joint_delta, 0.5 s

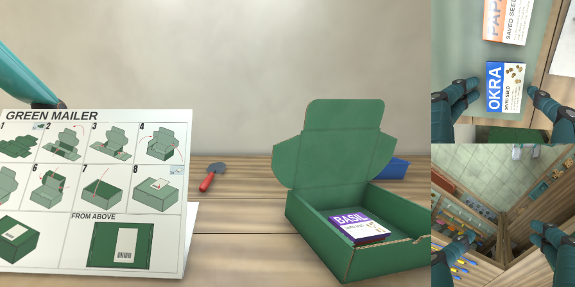R joints 97 94 -89 141 87 -71 -20, 335 -275 170, 17 0 -99, 2 100 0, 84, tips 0 -52 145, 12 49 147, -12 49 147. L joints 80 115 -136 77 140 -43 -5, 132 735 29, -1 -1 -100, -66 -75 1, 73, tips 0 46 146, 12 -44 146, -12 -44 146. Torso joints 478. Base. Head 46 16. Camera 173 67 280, 67 69 -27, 72 -70 0

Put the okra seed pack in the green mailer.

R501500500501500499501499t500500500i500500500m500500500 L497496497500501505505478t500488499i500512500m500512500 B500500500 E500500
